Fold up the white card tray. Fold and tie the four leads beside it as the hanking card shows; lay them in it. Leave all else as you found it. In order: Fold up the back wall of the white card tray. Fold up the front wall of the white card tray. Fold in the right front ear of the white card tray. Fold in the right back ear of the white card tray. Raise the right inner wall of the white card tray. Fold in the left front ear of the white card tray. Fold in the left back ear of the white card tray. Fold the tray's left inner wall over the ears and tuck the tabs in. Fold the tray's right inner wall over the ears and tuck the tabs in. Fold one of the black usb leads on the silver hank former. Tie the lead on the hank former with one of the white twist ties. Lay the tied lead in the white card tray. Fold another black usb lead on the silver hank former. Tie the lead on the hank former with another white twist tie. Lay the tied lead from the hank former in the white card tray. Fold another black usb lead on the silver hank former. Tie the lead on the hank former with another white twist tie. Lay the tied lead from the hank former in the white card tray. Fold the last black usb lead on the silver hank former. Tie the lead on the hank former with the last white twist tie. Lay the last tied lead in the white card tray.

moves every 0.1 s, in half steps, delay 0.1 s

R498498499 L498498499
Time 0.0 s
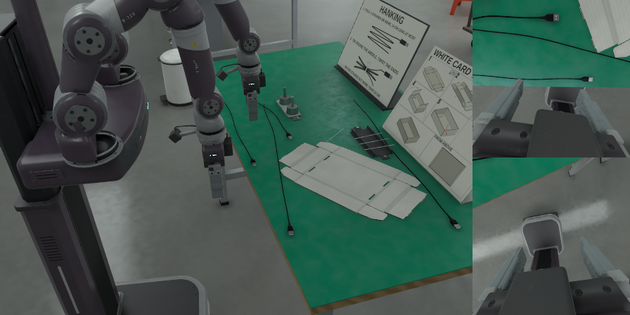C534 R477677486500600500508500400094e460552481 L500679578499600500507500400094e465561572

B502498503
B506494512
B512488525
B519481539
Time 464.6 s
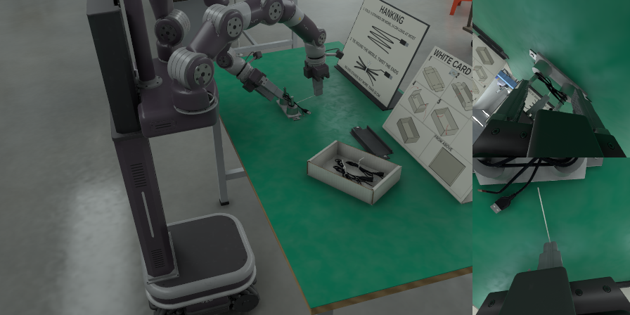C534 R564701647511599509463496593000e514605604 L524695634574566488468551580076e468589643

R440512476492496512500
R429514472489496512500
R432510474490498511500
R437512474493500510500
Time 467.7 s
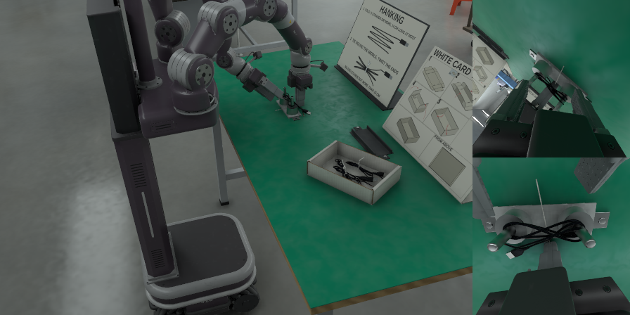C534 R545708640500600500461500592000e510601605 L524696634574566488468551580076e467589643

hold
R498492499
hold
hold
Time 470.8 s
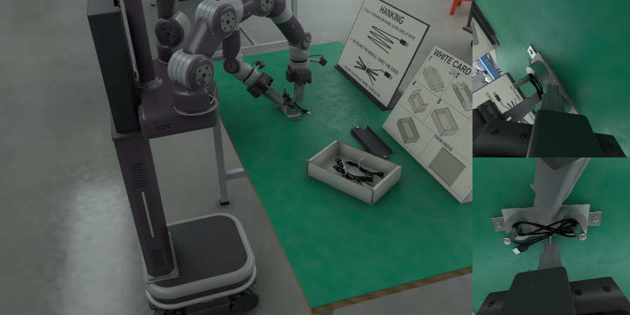C534 R544702639501600500463500593000e508597603 L528702634573568488441570541000e477594642

R496488498 L497498501449454508500
R498488499 L498500499449454508500
R496490498 L498500499449454508500
R496490498 L498500499449454508500
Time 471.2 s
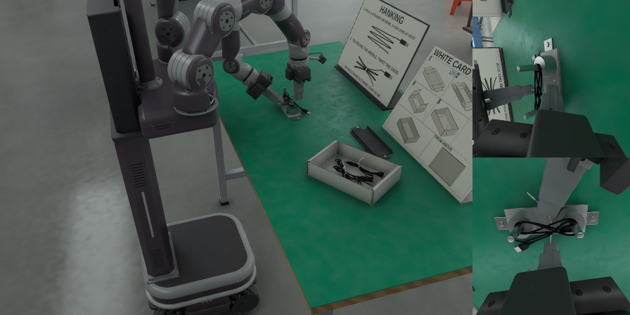C534 R544700639501600500463500593000e507595603 L528703634573567488432573492000e478595642

R496488498 L498498499449454508500
R496488498 L498498499448456505500
R495488497 L498498499448456505500e495506502
R495488497 L500500500448456505500
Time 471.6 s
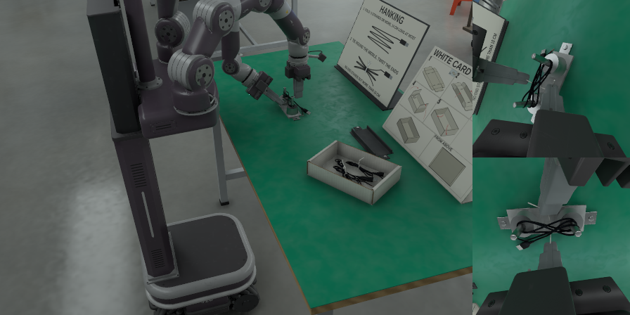C534 R543698639501600500463500593000e506594602 L528703634575565487440558445000e478596642

R495488497 L501498498447454507500
R493486496 L503498499444452507500
R489486495 L503498499443452507500
R487486491 L504498500445456506500
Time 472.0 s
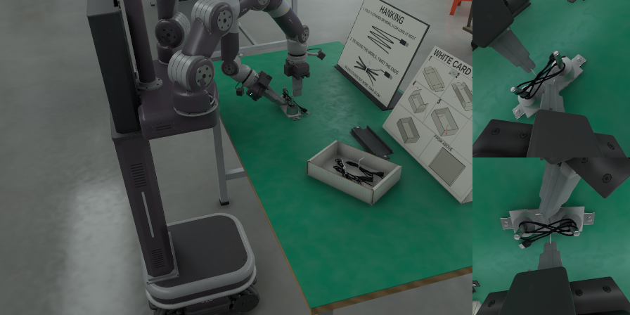C534 R542695638501600501463500593000e505591601 L529703634576564488460532414000e478597642

R485488490499500502500 L504498500451462504500
R486492488 L506498501460468504500
R486496488 L505498503469474504500
R485500486 L504498502481486502500
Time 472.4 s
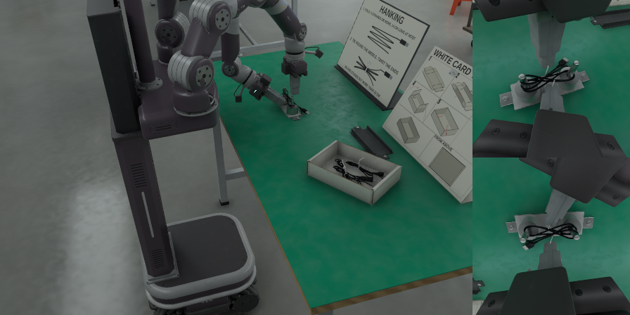C534 R540694636500600500463500593000e503589600 L530702635577562488484500401000e478597643

R482504486 L500498500
R481508488
R482508491
R493502496
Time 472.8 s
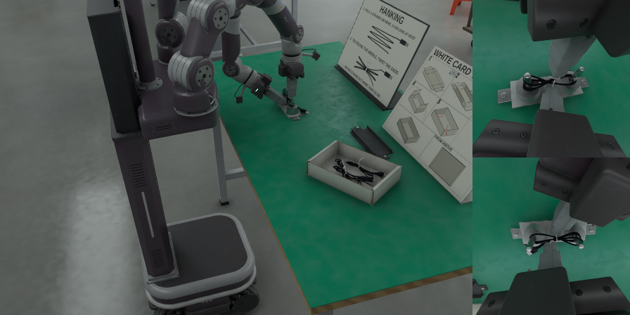C534 R537695634500600500463500593000e502588599 L530702635578562487488494401000e479598643

R505494503500500500512
hold
R503496499
hold
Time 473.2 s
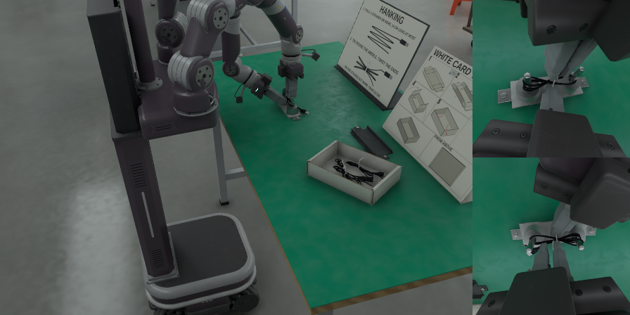C534 R537695634500600500463500593012e503588599 L530702635578562487488494401000e479598643

R498496499500502500510
R496486500500506500500
R490476502500512500500
R485480503500520500500
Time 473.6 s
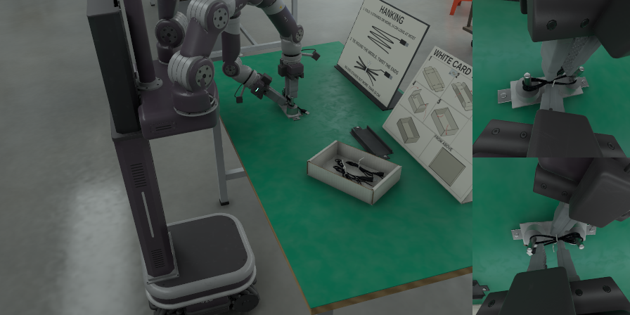C534 R537693634500600500466500594022e502586599 L530702635578562487488494401000e479598643

R482490504500524500500
R487498503500516500500
R496498500500506500503
R498498499
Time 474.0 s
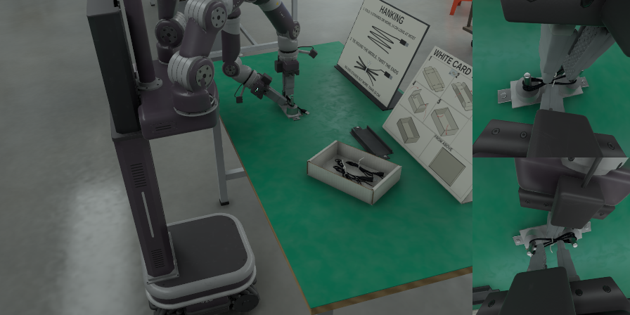C534 R534691635500600500478500598024e500585599 L530702635578562487488494401000e479598643

hold
hold
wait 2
R498508499
R498518499
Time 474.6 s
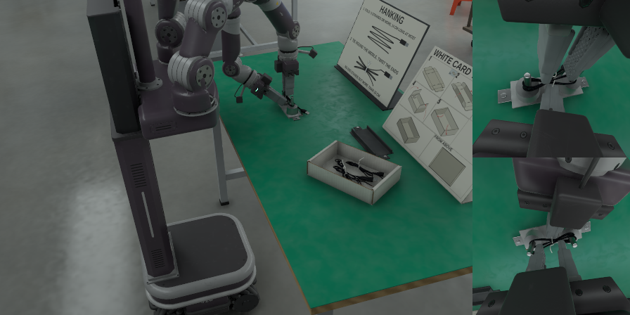C534 R534691635500600500478500598025e500586599 L530702635578562487488494401000e479598643

R497522501
R497520501
R498512499
hold
